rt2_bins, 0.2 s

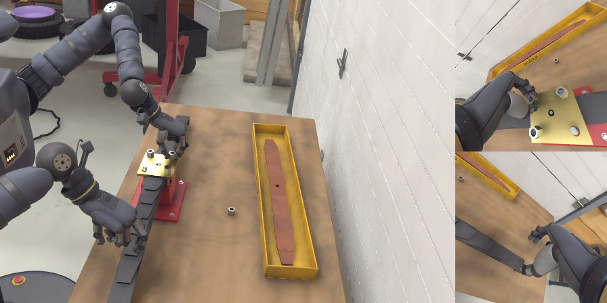R 493 -287 200, 0 0 -100, 100 0 0, 61, tips 15 9 125, 24 85 126, 6 85 126, -10 40 66, -22 39 60. L 516 148 145, 0 1 -100, -95 -30 0, 11, tips 17 -34 124, 24 -59 125, 5 -60 125, -9 -41 58, -21 -40 53. Base. Camera 731 -982 892, -4 85 -53, 99 10 8

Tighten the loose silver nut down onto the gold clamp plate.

0 128 128 128 128 128 128 92 128 128 128 128 128 128 128 128 128 128 128 128 128 128 128 128 128 129 128 128 49 255 128 128 128 128 128 128 128 128 128 128 127 127 128 128 128 128 128 128
